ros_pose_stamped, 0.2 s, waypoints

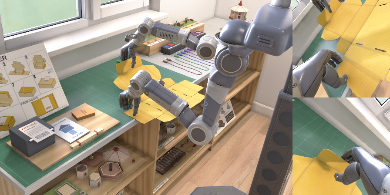R 698 -16 864, -13 1 -99, 99 -4 -13, 35, tips 15 21 124, 21 71 125, 4 72 125, -12 70 122, -27 73 109. L 488 198 775, -1 1 -100, -86 51 2, 47, tips 16 -23 122, 20 -85 125, 4 -86 125, -12 -78 122, -27 -80 109. Base. Camera -292 1171 1572, 51 -70 -50, -78 -62 6
right_pose: {position: {x: 0.6981, y: -0.0158, z: 0.8642}, orientation: {x: -0.721, y: -0.690, z: 0.044, w: 0.050}}
right_gripper: {position: 0.0348}
right_thumb: {thumb_x: 0.0152, thumb_y: 0.0215, thumb_z: 0.1243}
right_index: {index_x: 0.0208, index_y: 0.0710, index_z: 0.1252}
right_middle: {middle_x: 0.0036, middle_y: 0.0716, middle_z: 0.1255}
right_ring: {ring_x: -0.0122, ring_y: 0.0704, ring_z: 0.1219}
right_little: {little_x: -0.0274, little_y: 0.0728, little_z: 0.1092}
left_pose: {position: {x: 0.4880, y: 0.1982, z: 0.7751}, orientation: {x: 0.496, y: -0.868, z: -0.009, w: 0.001}}
left_gripper: {position: 0.0467}
left_thumb: {thumb_x: 0.0156, thumb_y: -0.0235, thumb_z: 0.1221}
left_index: {index_x: 0.0196, index_y: -0.0846, index_z: 0.1249}
left_middle: {middle_x: 0.0038, middle_y: -0.0858, middle_z: 0.1251}
left_ring: {ring_x: -0.0123, ring_y: -0.0780, ring_z: 0.1215}
left_little: {little_x: -0.0271, little_y: -0.0796, little_z: 0.1088}
base: {forward: 0.0000, left: 0.0000, turn_left: 0.000}

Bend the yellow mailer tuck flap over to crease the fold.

right_pose: {position: {x: 0.6988, y: -0.0146, z: 0.8632}, orientation: {x: -0.721, y: -0.690, z: 0.047, w: 0.050}}
right_gripper: {position: 0.0307}
right_thumb: {thumb_x: 0.0152, thumb_y: 0.0244, thumb_z: 0.1243}
right_index: {index_x: 0.0208, index_y: 0.0691, index_z: 0.1252}
right_middle: {middle_x: 0.0036, middle_y: 0.0698, middle_z: 0.1255}
right_ring: {ring_x: -0.0122, ring_y: 0.0697, ring_z: 0.1219}
right_little: {little_x: -0.0274, little_y: 0.0720, little_z: 0.1092}
left_pose: {position: {x: 0.4808, y: 0.1981, z: 0.7546}, orientation: {x: 0.490, y: -0.871, z: -0.014, w: 0.011}}
left_gripper: {position: 0.0562}
left_thumb: {thumb_x: 0.0147, thumb_y: -0.0119, thumb_z: 0.1242}
left_index: {index_x: 0.0207, index_y: -0.0810, index_z: 0.1251}
left_middle: {middle_x: 0.0038, middle_y: -0.0848, middle_z: 0.1252}
left_ring: {ring_x: -0.0123, ring_y: -0.0778, ring_z: 0.1215}
base: {forward: -0.0001, left: 0.0000, turn_left: 0.000}
